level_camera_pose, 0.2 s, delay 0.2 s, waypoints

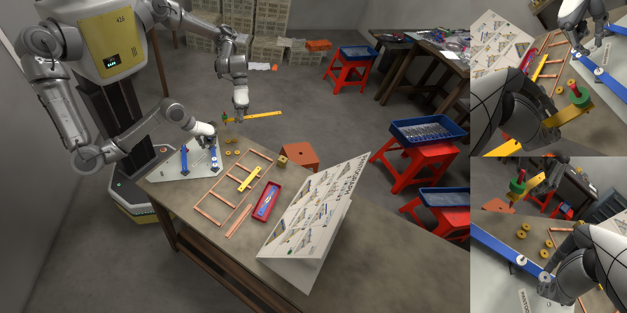R -101 746 718, 0 100 0, 99 0 16, 7, tips 16 35 134, 17 67 135, 7 48 71, -11 45 64. L 29 714 866, 0 100 0, -16 0 99, 16, tips 16 -32 134, 26 -64 135, 6 -65 134, -11 -47 61. Base. Camera 822, 2 75 66, 100 -3 0
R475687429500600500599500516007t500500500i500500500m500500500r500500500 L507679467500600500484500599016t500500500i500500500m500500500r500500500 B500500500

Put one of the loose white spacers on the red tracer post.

R452685433500600500599500516000t501505498i501495499 L507678467500600500484500599003t495484495i499508497m500507497
